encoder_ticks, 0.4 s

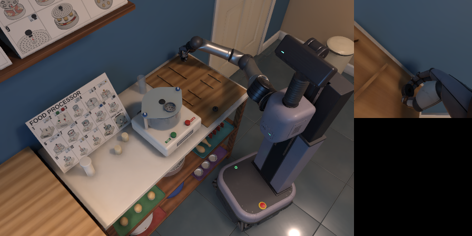R joints 121 123 81 86 -133 -78 43, 193 -700 61, 0 0 -100, 15 -99 0, 22, tips 12 21 104, 20 56 105, 5 55 105, -9 36 47. Torso joints 628. Base. Camera 844 500 1257, -27 -54 -80, -89 45 0
3423,3452,2965,3031,533,1161,2532,22,12,21,104,20,56,105,5,55,105,-9,36,47,628,0,0,2048

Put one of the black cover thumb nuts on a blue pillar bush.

3412,3516,3000,3111,663,1207,2302,8,15,39,98,19,48,103,5,47,102,-9,36,47,628,0,0,2048
